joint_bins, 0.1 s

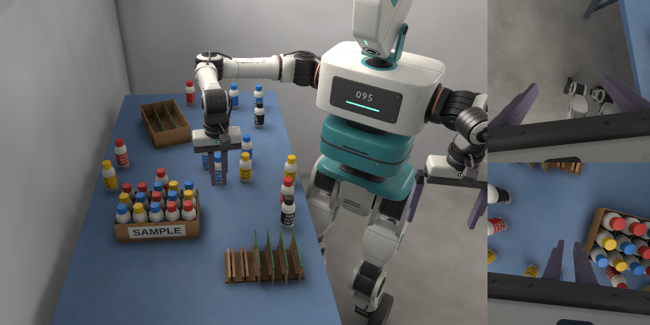R joints 95 51 -86 97 -86 98 1, 478 -274 144, -1 -1 -100, 70 -72 0, 20. L joints 143 64 -126 120 115 -92 74, 360 300 212, 0 0 -100, 42 -91 0, 128. Torso joints 366. Base. Camera 1226 332 919, -66 -46 -60, -57 82 0

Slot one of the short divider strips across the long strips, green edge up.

127 113 128 117 127 128 134 39 128 128 128 128 128 128 128 255 128 128 128 128
